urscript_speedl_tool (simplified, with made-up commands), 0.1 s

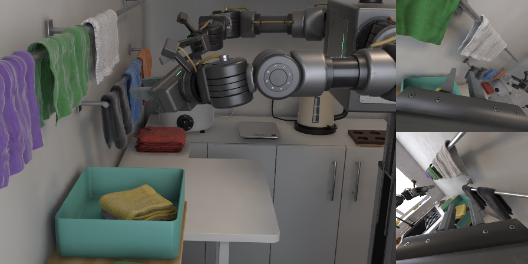R -73 243 1428, -55 19 -81, -76 30 58, 31. L -102 229 1007, -75 19 63, 54 -36 76, 28. Base. Camera 645, 0 30 95, 100 -1 0

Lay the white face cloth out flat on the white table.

right: speedl(in_tool([0.071, -0.002, 0.124, -0.14, 0.28, -0.41]), a=5)
right: rq_move(184)
left: speedl(in_tool([0.045, -0.019, 0.038, -0.09, 0.25, 0.53]), a=5)
left: rq_move(189)
set_base([0.000, 0.000, 0.00])
